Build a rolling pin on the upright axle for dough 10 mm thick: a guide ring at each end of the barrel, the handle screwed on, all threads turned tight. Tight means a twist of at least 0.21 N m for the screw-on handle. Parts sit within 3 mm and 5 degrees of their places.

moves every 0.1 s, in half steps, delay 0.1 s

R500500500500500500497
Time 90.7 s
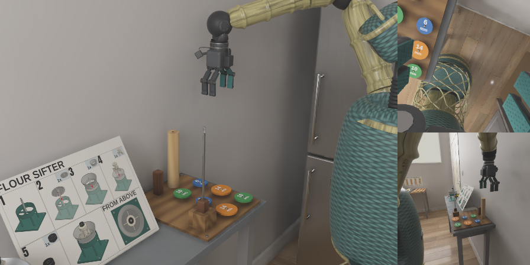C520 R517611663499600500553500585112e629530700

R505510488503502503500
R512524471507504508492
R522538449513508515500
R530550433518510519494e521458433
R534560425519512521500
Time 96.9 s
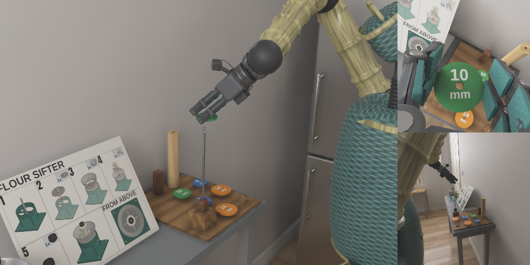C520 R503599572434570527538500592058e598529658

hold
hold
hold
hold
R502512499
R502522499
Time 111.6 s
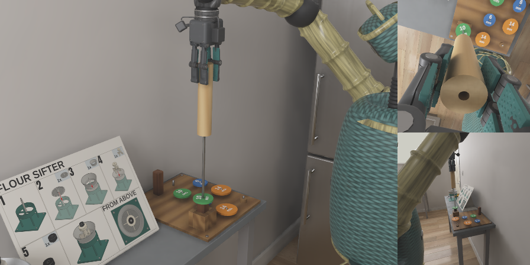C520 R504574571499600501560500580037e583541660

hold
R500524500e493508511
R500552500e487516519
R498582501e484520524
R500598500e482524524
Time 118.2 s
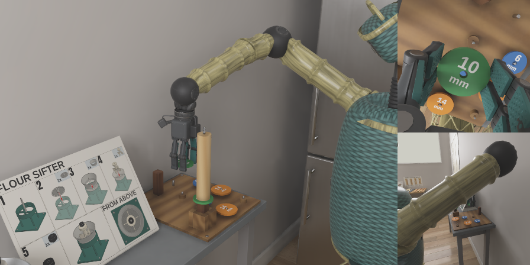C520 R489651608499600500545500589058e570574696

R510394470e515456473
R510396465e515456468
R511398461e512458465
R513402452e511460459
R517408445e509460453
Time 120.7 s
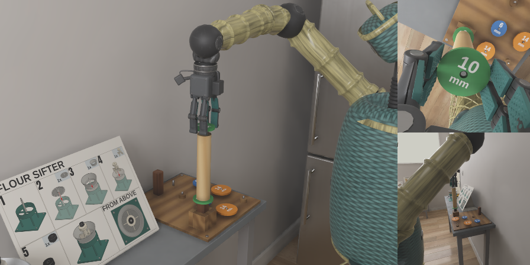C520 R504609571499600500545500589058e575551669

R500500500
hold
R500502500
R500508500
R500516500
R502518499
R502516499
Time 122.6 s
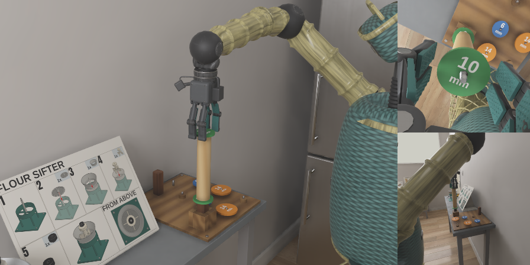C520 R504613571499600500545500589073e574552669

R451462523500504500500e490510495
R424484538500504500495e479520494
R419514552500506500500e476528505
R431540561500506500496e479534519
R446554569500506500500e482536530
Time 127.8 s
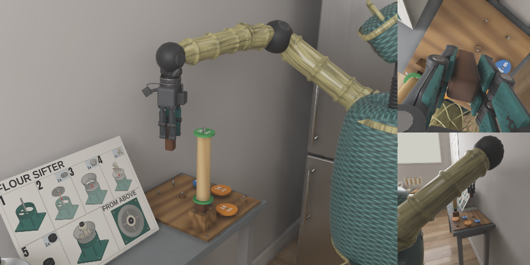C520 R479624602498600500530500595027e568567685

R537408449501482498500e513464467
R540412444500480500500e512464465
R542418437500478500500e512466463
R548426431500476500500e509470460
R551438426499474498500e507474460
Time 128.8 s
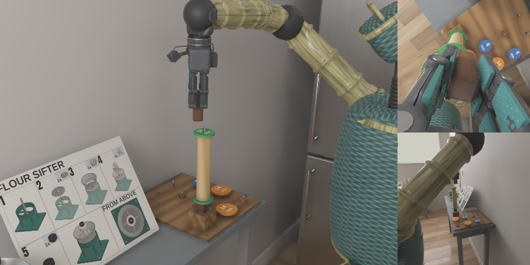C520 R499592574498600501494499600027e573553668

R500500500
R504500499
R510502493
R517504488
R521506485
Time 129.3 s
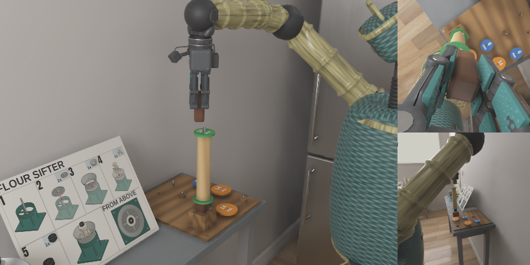C520 R500593573499600500494500600027e573552668

R517506488
R510508493
R505508496
R501510498e495508504
R502510499e494508506
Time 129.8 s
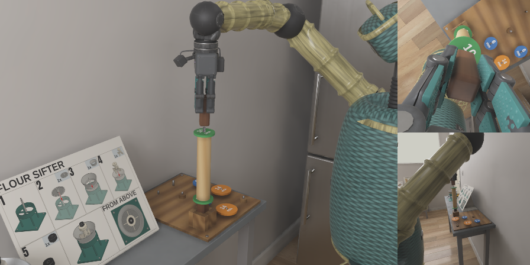C520 R504595571499600501494499600027e574551668

R500510500
R500510500
hold
R500502500
hold
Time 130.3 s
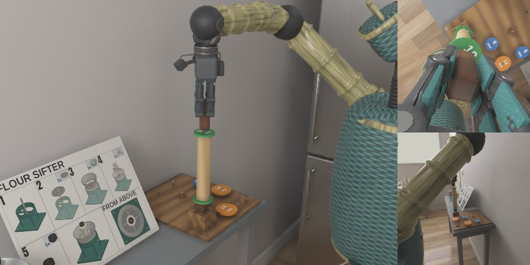C520 R504597571499600500494500600027e573553669

hold
R500504500
R500508500
R500506500
R500504500500506500500
R502502499500544500500e514482492
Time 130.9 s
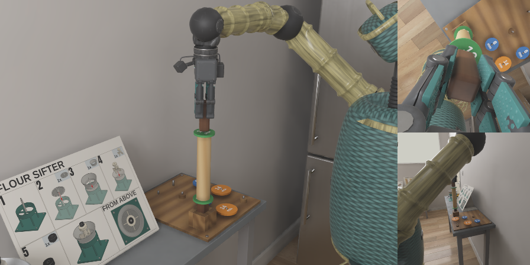C520 R504599571499600500495500600027e573553669

R502502499500584500500
R500502500500602500500e538454474
R500502500500606500500e537456472
R498502501500606500500
R500502500500604500500e543452464
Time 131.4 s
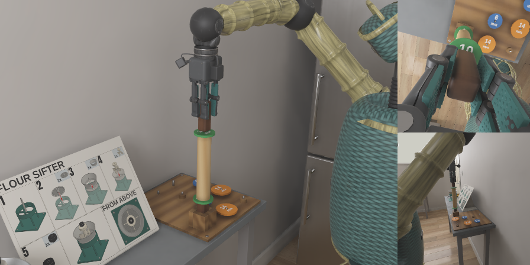C520 R504599571499600500569500573027e580544664

R501502498501604502500e543456462
R500502500499606502500
R500502500498606501500e548458450
R500502500500606500500e545462447
R500502500500606500500e545464442
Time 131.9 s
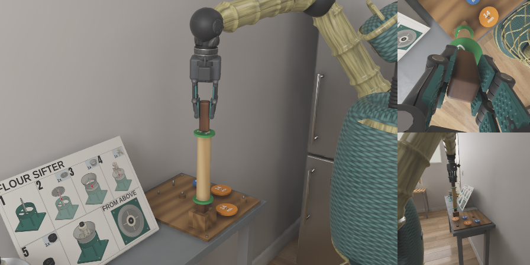C520 R504599571499600500598501483027e593531652

R500502500501600502500
R500502500501578502500e550468424
R500502500500556500522e558468401
R500502500500530500500e545478420
R499500498
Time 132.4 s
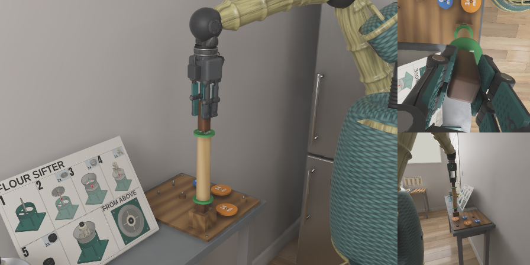C520 R504599571500600500564500423027e606522633

hold
hold
hold
hold
hold
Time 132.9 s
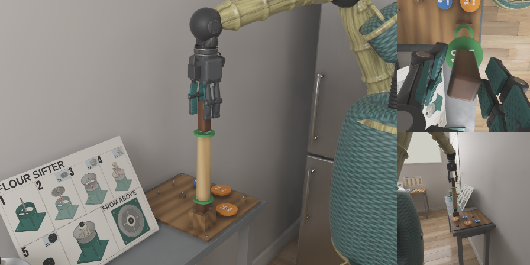C520 R504599571499600500561501421049e608521628

hold
R502500499500454500500
R501500498502408499500e462516568
R499502502500390500500
R497502503500388500500e452532577
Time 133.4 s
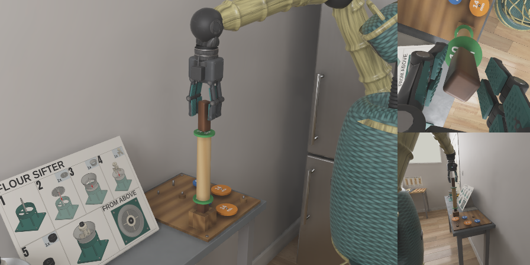C520 R504599571499600501589501454049e605523635

R502500499500388500500
R501498498502390499500e449540566
R500500500502390499500
R498502501499388498500e448546555
R499502498499388498500e449550551
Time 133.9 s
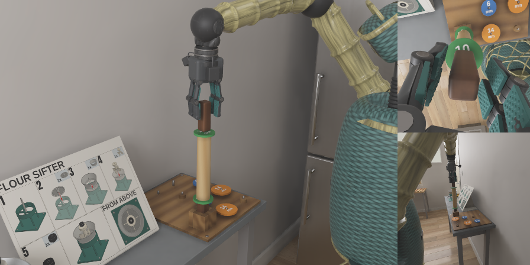C520 R504599571498600501584501554049e592532654

R500500500502390499500e451550546
R502500499502390499500
R501500498501388498500e454552535
R499502498499388498500e454556533
R498502501500390500500e456556528
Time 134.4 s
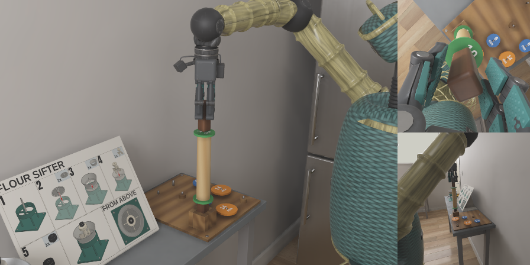C520 R504599571499600501495499600049e579545665

R500500500502390499500
R502500499502388499500e460552518
R501500498502388499500e459556517
R500502500500388500500
R499502498499390498500e465550509
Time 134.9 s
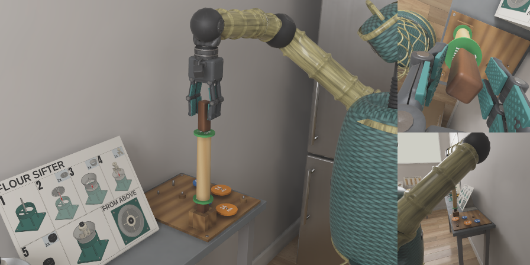C520 R504599571499600500411499546049e568560672

R501500498502390499500e464552505
R499502498502390499500
R500502500502392499500e471548502
R502498499502394499500
R500500500502394499500e474544497
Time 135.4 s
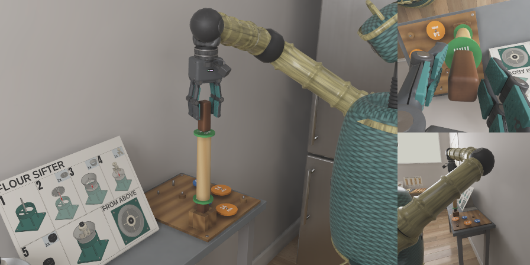C520 R504599571499600500415499447049e559573673

R500500500502394499500
R500502500501394498500e476546497
R502500499500394500500
R499502498500394500500e479540494
R500500500502394499500e480538489
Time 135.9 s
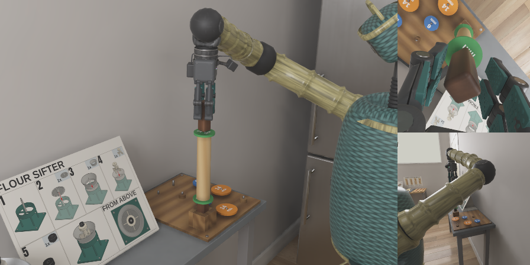C520 R504599571498600500498500400049e553584673

R499500498502394499500e482536489
R502500499502418499500
R502500499502462499500
R502500499500490500500
hold
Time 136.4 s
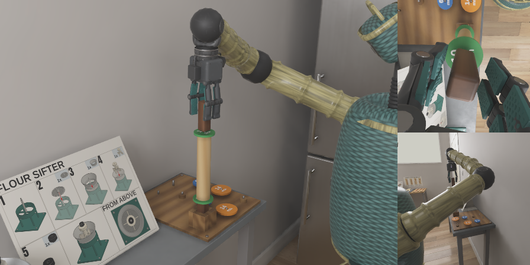C520 R504599571499600501561501420049e550591671

R500500500500500500469
hold
hold
R500500500
hold
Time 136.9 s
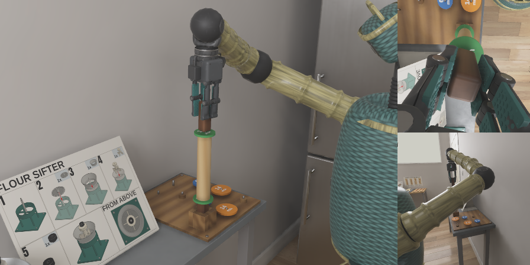C520 R504599571499600500561501421027e550591671

hold
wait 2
R500500500500544500500e502492501
R500500500500586500500e510478505
R500500500498604501500e515468508
R500500500498608501500e519466509
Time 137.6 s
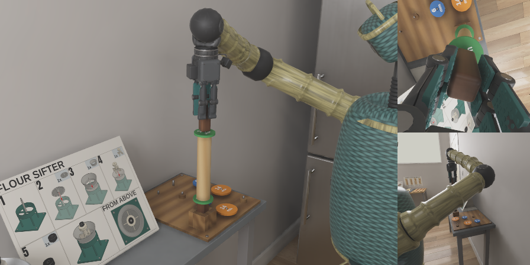C520 R504599571499600501524501403027e551589671

R500500500498608501500e518464505
R500500500498608501500e521462506
R500500500499608502500e523458506
R500500500499608502500e525458505
R500500500498608501500e524458503
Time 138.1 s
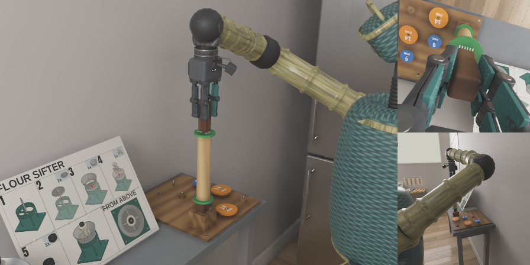C520 R504599571499600501430500428027e556579673

R500500500498608501500e525456501
R499500498501608502500e529454498
R500500500501608502500e530454495
R500500500499608502500
R500500500499608502500e534450494
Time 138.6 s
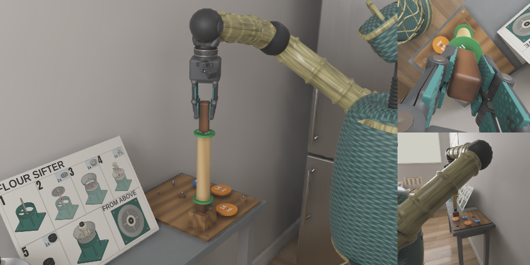C520 R504599571499600501402499521027e563567673

R500500500499608502500e533454490
R499500498500608500500e535452485
R500500500500608500500e537450483
R500500500501608502500e538448480
R500500500499610502500
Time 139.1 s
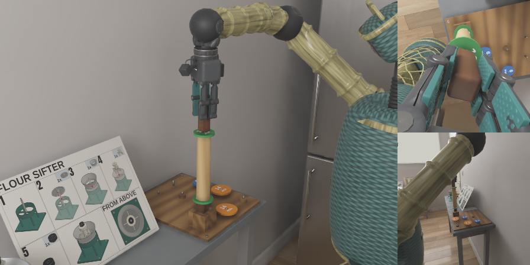C520 R504599571499600501466499594027e573553669

R500500500499610502500e544448472
R500500500501608502500
R498500501500608500500e543452464
R500500500500608500500e543454462
R500500500501608502500e545454457
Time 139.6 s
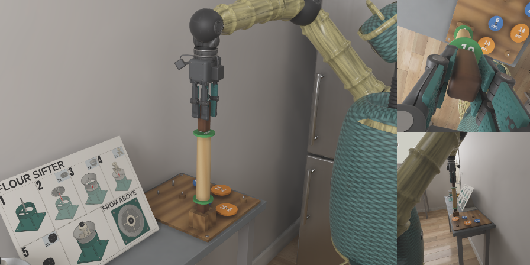C520 R504599571499600500563500578027e584539661

R500500500501608502500
R500500500501608502500e548458446
R500500500501608502500
R500500500499608502500e550464437
R500500500501608502500
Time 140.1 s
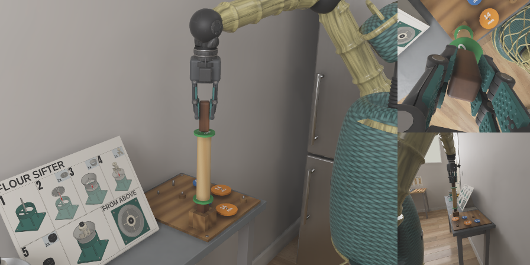C520 R504599571500600500599501488027e597528647

R500500500501604502500e546472430
R500500500501584502500
R500498500501560502522
R501498502500532500500
R500498500
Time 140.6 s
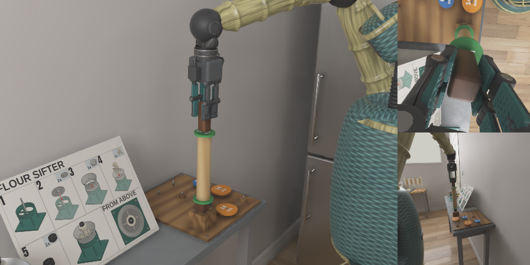C520 R504599571499600500563501422035e607522631

hold
hold
hold
R500502500500454500500e480508537
R500502500500406500500e461520570
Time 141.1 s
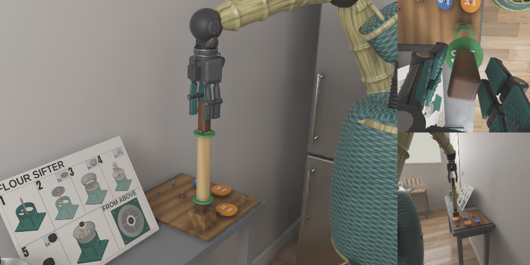C520 R504599571499600501565501424049e608521629

R499500502500388500500e453528579
R501500502500390500500
R501498498500390500500e452536569
R499500498502388499500e447542566
R499502502502388499500
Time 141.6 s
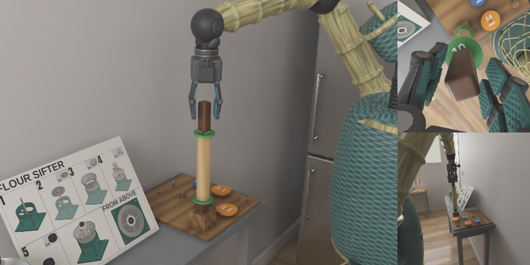C520 R504599570499600500599501517049e596528648

R500502500499390498500e451546552
R501500498499390498500e449552551
R500500500502388499500e451552546
R500502500502388499500
R501500498502388499500e454552533
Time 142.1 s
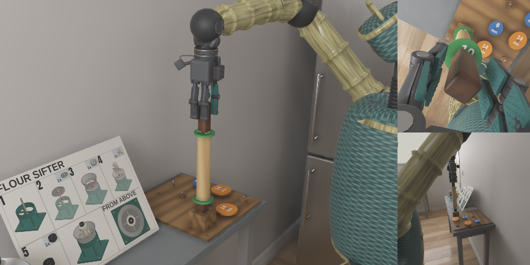C520 R504599571499600501534500594049e583541663

R499500498500390500500
R498502501499390498500e456556526
R500500500501388498500e458556521
R501500498502388499500e459554517
R501502498502390499500e462552513
